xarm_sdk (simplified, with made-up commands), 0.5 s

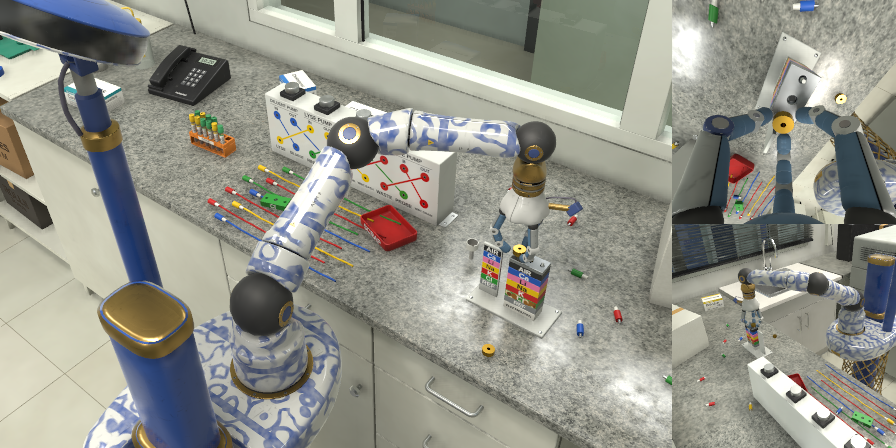R 512 -274 1057, 0 0 -100, -99 13 0, 31, tips 0 -24 146, 21 12 146, -20 12 146. Base. Camera -529 -692 2036, 58 50 -64, 62 -78 -5
arm.set_servo_cartesian([511.8, -273.7, 1057.2, -180.0, -0.3, -97.7])
arm.set_gripper_position(187)
arm.move_thumb(0.0, -23.7, 146.5)
arm.move_index(20.5, 12.0, 146.4)
arm.move_middle(-20.5, 11.6, 146.3)
base.move(0.0, 0.0, 0.0)

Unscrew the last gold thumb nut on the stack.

arm.set_servo_cartesian([512.7, -273.5, 1056.7, -180.0, -0.3, -94.4])
arm.set_gripper_position(116)
arm.move_thumb(0.0, -16.1, 146.5)
arm.move_index(15.1, 9.2, 146.5)
arm.move_middle(-15.0, 8.8, 146.4)
base.move(0.2, 0.0, 0.0)
